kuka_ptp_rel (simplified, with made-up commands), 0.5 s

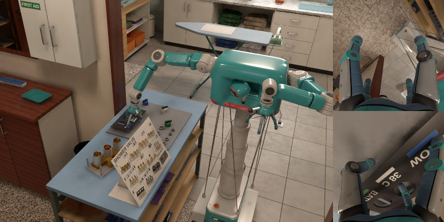R joints -18 88 -31 79 94 -41 74, 179 -712 31, 0 -9 -100, -1 -100 9, 73, tips 0 -44 123, 95 0 110, 0 42 123, -93 0 111. L joints 87 49 -59 110 -79 102 -10, 395 141 390, 0 0 -100, 0 -100 0, 126, tips 0 73 123, 73 0 123, 0 -73 123, -73 0 123. Torso joints 562. Base. Camera 1825 187 1348, -77 -31 -55, -38 92 2

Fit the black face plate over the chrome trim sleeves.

R: PTP_REL {A1 0.72, A2 -1.16, A3 -0.34, A4 -1.10, A5 -0.56, A6 -0.17, A7 -0.45}
R: GRIP(64.0)
R: SET_thumb({thumb_x 0.0, thumb_y 8.3, thumb_z -0.1})
R: SET_middle({middle_x 0.0, middle_y -8.5, middle_z 0.0})
R: SET_ring({ring_x -0.6, ring_y 0.0, ring_z 0.3})
L: PTP_REL {A1 0.08, A2 -0.13, A3 -0.03, A4 -0.07, A5 0.01, A6 0.04, A7 0.08}
